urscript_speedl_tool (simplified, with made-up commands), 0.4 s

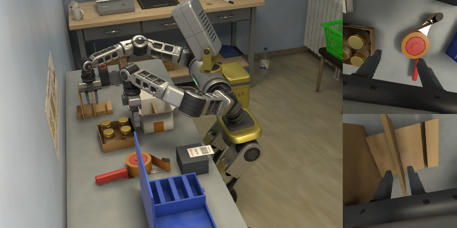R -460 1019 1831, 0 100 0, 97 0 23, 30. L -196 885 1430, 0 100 0, 21 0 -98, 72. Base. Camera 1096, -3 52 85, 100 6 0

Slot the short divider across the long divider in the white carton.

right: speedl(in_tool([0.000, 0.000, 0.002, 0.00, 0.00, -0.02]), a=5)
right: rq_move(254)
left: speedl(in_tool([0.000, 0.000, 0.000, 0.00, 0.00, 0.00]), a=5)
left: rq_move(88)
set_base([0.000, 0.000, 0.000])
